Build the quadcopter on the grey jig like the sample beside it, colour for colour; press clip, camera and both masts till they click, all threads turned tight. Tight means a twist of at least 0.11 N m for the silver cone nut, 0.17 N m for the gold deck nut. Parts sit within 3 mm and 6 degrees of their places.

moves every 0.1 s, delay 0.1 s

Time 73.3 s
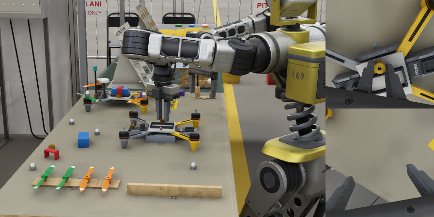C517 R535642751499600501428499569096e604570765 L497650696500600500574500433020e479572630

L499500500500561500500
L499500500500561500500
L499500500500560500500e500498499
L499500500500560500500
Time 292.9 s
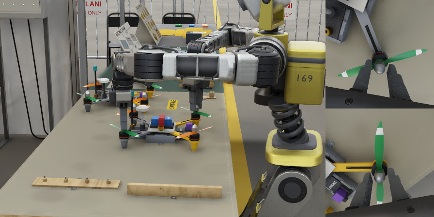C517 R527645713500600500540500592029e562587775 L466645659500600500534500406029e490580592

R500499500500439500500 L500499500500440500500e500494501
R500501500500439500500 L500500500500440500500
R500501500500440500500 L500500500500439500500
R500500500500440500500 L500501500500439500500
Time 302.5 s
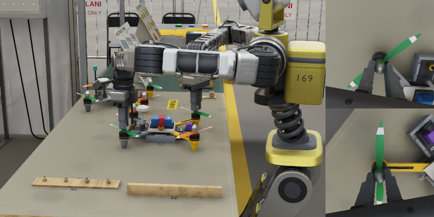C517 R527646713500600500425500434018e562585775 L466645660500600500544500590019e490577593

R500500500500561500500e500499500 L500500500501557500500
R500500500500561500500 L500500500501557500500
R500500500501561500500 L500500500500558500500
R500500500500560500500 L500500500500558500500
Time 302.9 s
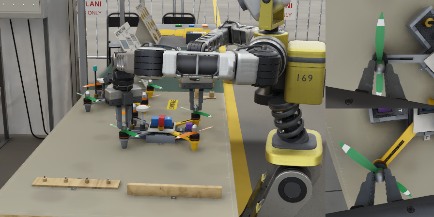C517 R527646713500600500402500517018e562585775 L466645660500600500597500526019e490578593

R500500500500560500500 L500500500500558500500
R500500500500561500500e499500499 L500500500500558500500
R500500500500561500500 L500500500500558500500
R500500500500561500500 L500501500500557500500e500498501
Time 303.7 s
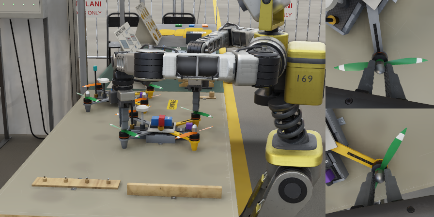C517 R527646713500600500527500596018e562588775 L466645660500600500524500403019e490579592

R500500500500561500500 L500501500500558500500
R500500500500561500500 L500501500500558500500
R500500500500560500500 L500501500500556500500
R500500500500558500500 L500501500500548500500
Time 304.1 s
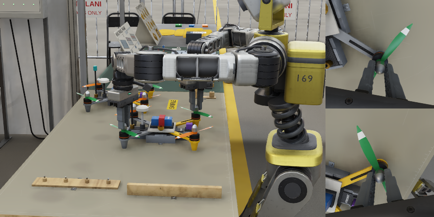C517 R527646713500600500596500529018e563589775 L466645660500600500435500424019e490581592

R500500500500553500500e500500500 L500501500500537500500
R500500500500533500500 L500501500500521500500
R500500500500513500500 L500501500500508500500
hold
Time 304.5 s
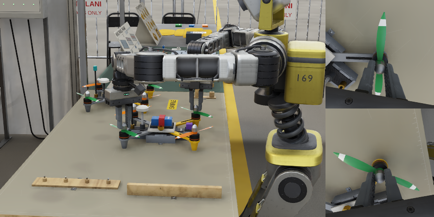C517 R527646713500600500598500479018e563589775 L466645660500600500413500451019e490581592

hold
R500500500500499500511 L500501500500499500510
hold
hold
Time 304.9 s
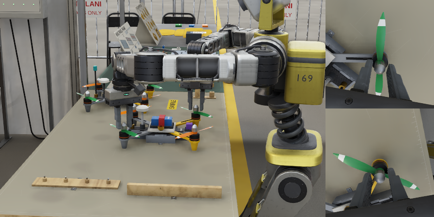C517 R527646713500600500598500479029e563589775 L466646659500600500413500452029e490581592

hold
R500500500500497500500 L500499500500496500500
R500500500500479500500 L500499500500478500500
R500500500500458500500 L500499500500457500500
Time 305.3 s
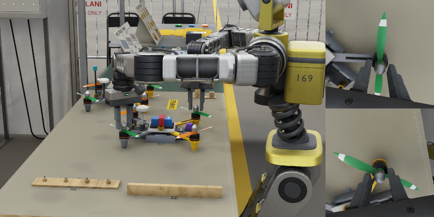C517 R527646713500600500599500484029e563589775 L466646659500600500416500446029e490581592

R500500500500446500500 L500500500500445500500
R500500500500442500500e499496500 L500500500500441500500e499496501
R500500500500440500500 L500500500500440500500
R500500500500439500500 L499500500500440500500
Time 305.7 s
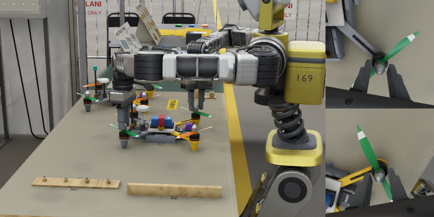C517 R527646713500600500581500559029e563588775 L466645659500600500480500402029e490580592

R500500500500439500500 L500500500500439500500
R500500500500439500500e499495500 L500500500500439500500
R500500500500440500500 L500500500500440500500e500497501
R500500500500440500500 L500500500500440500500
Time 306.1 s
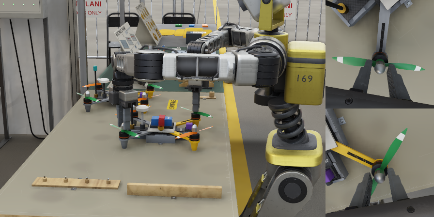C517 R527646713500600500493500600029e562586775 L465646659500600500572500431029e490580592

R500500500500439500500 L500500500500439500500
R500500500500439500500 L500501500500439500500
R500500500500439500500 L500500500500439500500
R500500500500440500500 L500499500500440500500
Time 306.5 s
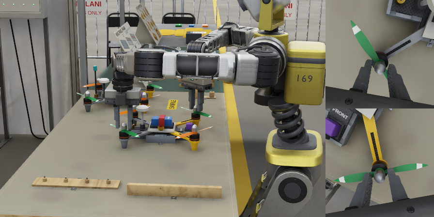C517 R527646713500600500418500557029e562586775 L465646659500600500599500513029e490579593

R500500500500440500500e499495500 L500500500500440500500e500495500
R500500500500439500500 L500500500500439500500
R500499500500439500500 L500500500500439500500
R500500500500440499500 L500500500500440500500
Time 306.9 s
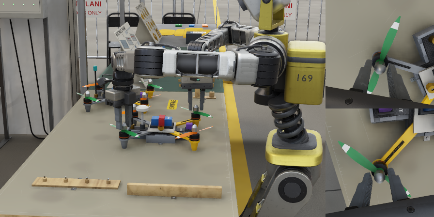C517 R527646713500600500402500483029e562585775 L465645659500600500561500579029e490577593

R500500500500440499500 L500500500500440500500
R500500500500439500500e500497500 L500500500500439500500
R500500500500439500500 L500500500500439500500
R500500500500439500500 L500500500500440500500
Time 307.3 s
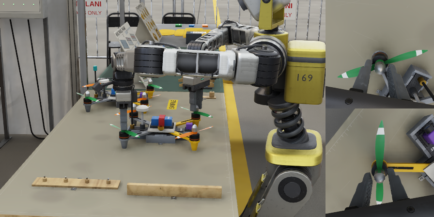C517 R527645713500600500462500408029e562584775 L465645659500600501466500594029e490576593

R500500500500440500500 L500500500499440500500
R500500500500440500500e500496500 L500500500499440500500e501494502
R500500500500442500500 L500500500500441500500
R500499500500449500471 L500500500500447500471
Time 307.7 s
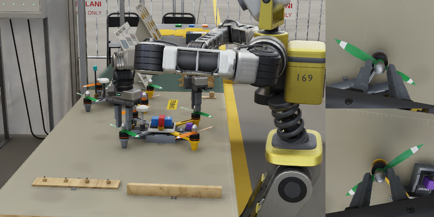C517 R527646713500600500547500412029e562583775 L466646659500600500406500534029e490575593

R500499500500469500500 L500500500500468500500
R500500500500488500500 L500500500500488500500
L500500500
R500500501500504500500 L500500500500504500500
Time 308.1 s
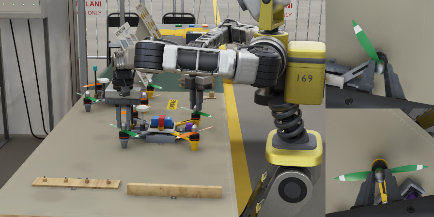C517 R527645712500600500570500428019e562583775 L466645659500600500400500505018e490574594

R500500501500522500500 L500500500500523500500
R500500501500542500500 L500500500500543500500
R500500500500554500500e499500499 L500500500500555500500
R500500500500559500500 L500500500500559500500
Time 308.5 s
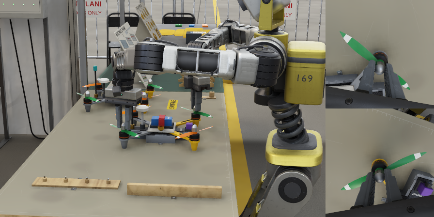C517 R527645713500600500535500406019e562584775 L466645659500600500411500546018e490575593

R500500500500560500500 L500500500500560500500
R500500500500561500500e499501499 L500500500500560500500
R500500500500561500500 L500500500500561500500
R500500500500561500500 L500500500500561500500
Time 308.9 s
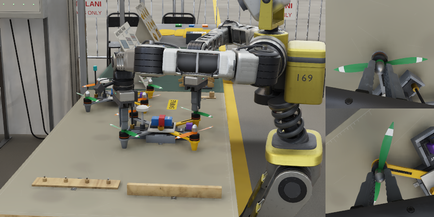C517 R527646713500600500440500420019e562584775 L465646660500600500491500600018e490577593

R500500500500560500500 L500500500500561500500
R500500500500560500500e499500499 L500500500500560500500
R500500500500561500500 L500500500500560500500e500498501
R500500500500561500500 L500500499500561500500
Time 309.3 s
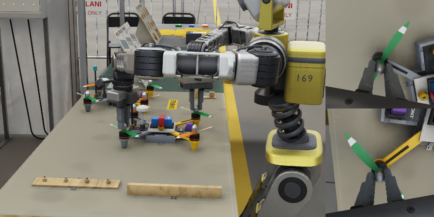C517 R527646713500600500401500485019e562585775 L465646660500600500563500577018e490578593

R500500500500561500500 L500500499500561500500
R500500500500561500500 L500500499500561500500
R500500500500560500500 L500500500500561500500
R500500500500560500500e500500500 L500500500500560500500
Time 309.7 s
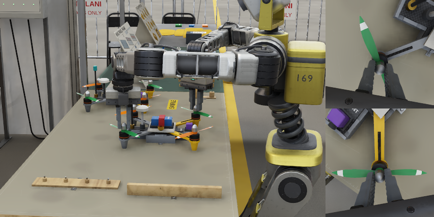C517 R527646713500600500427500568019e562586775 L466646660500600500600500498018e490578592

R500500500500561500500 L500500500500560500500
R500500500500561500500 L499500500500561500500
R500500500500561500500 L499500500500561500500
R500500500500561500500e500501500 L499500500500561501500
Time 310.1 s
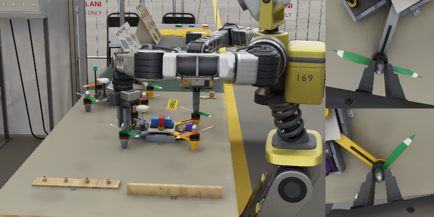C517 R527646713500600500507500600019e562587775 L466646660501600500561500421018e490580592

R500500500500560500500 L499501500500560501500
R500500500500560500500 L499501500500560500500
R500501500500561500500 L499501500500561500500
R500501500500560500500e500500500 L499501500500561500500e500498500
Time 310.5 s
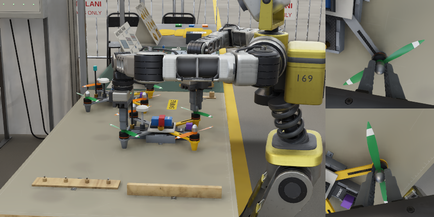C517 R527646713500600500582500557019e562588775 L466646659500600500477500403018e490581592

R500500500500557500500 L499501500500558500500
R500500500500551500500 L499501500500552500500
R500500500500532500500 L499501501500532500500
R500500500500512500500 L500501501500512500500
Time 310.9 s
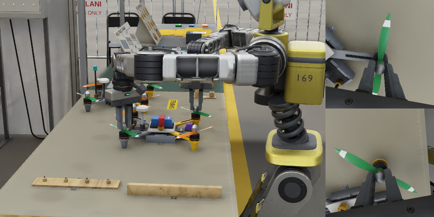C517 R527646713500600500599500483019e563589775 L466646659500600500415500448018e490581592

hold
L500501500
R500500501500500500510 L500501500501500500511
hold
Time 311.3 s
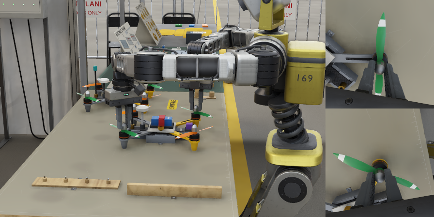C517 R527646713500600500598500478024e563589775 L466646659500600500413500451029e490581592

L500500500500500500500
hold
R500500500500498500500 L500499500500497500500
R500500500500486500500 L500500500500483500500
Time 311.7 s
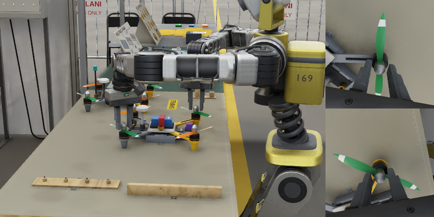C517 R527646713500600500598500479029e563589775 L466646659500600500413500450029e490581592

R500500500500473500500 L500500500500467500500
R500500500500460500500 L500500500500453500500
R500500500500450500500e499495500 L500500500500444500500
R499500500500446500500 L500500500500440500500
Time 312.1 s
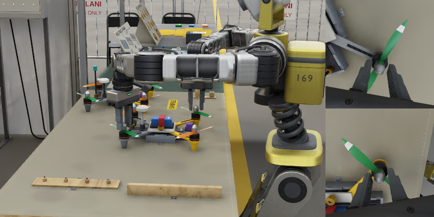C517 R527646713500600500594500534029e563588775 L466646659500600500460500408029e490581592

R499500499500445500500 L500500500500440500500e500496501
R500500500500445500500 L500500501500440500500
R501500500500445500500 L500500501500439500500
R501501500500446500500 L500500500500439500500
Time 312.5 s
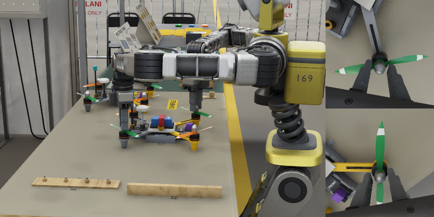C517 R527646713500600500541500591029e562588775 L466646660500600500546500411029e490580592

R500501500500446500500e499497499 L500500499500439500500
R500500500500445500500 L500500500500440500500
R500499500500445500500 L500500500500440500500
R500500500500445500500 L500501500500439500500
